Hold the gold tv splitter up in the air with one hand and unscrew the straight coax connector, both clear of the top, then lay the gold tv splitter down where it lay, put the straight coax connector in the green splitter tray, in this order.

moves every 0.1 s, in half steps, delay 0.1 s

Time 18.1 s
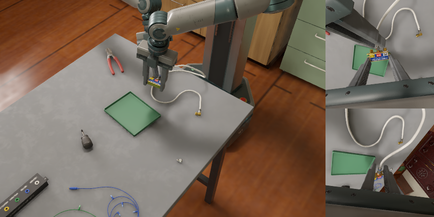C549 R500724482519575437580451465022e434673591 L494724472485599506591516461054e585631473

R504496499478500451500 L499496504522500549500
R502494499478500451500 L497496503523500551500
R501494502478500451500 L497496503523500551500
R501494502478500451500 L498496505522500549500
R503494501477500449500 L499496504522500549500
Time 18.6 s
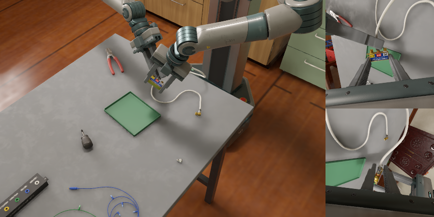C549 R500724482544553427555420475022e429690604 L493724473450584522577554467054e607645468

R503494501475500449500 L499494504522500549500
R501494502476500451500 L499494503520500550500
R501494502476500451500 L499494503520498550500
R500494500478500451500 L499496503522498549500
R500492500479502452500 L501496502521498548500e552600513
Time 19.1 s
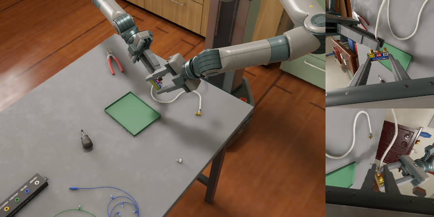C549 R501723482557524422525404489022e430705613 L493723473426559532554581477054e623663468

R498494501483502466500 L500496500515498535500
hold
R499494504 L501494502503500509500
R499496504499500496478 L499496504
R501496504
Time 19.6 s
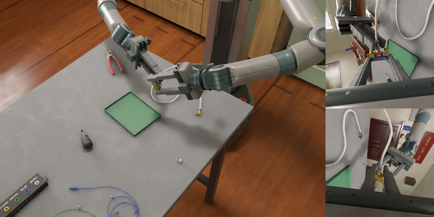C549 R500722481559512420513401494022e436718617 L493723472419547535543588481054e629672469

L499498503500500500500
hold
R501498504
hold
R501498504501500504500 L499498504497500497500
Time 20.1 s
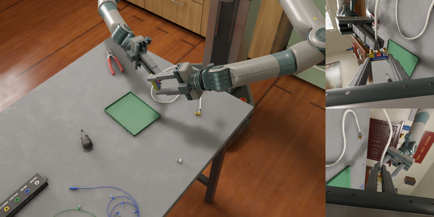C549 R501722481559512420513401494011e436718617 L493723472419547535543588482054e628672469

R503500503505500515500 L499500504493500486500
R501500504513500529500 L501500504487500471500
R501498504518498543500 L499498503481500460500
R499498504521498548500 L499498503479498452500
R499500504522498549500 L501498502478498451500e418396491
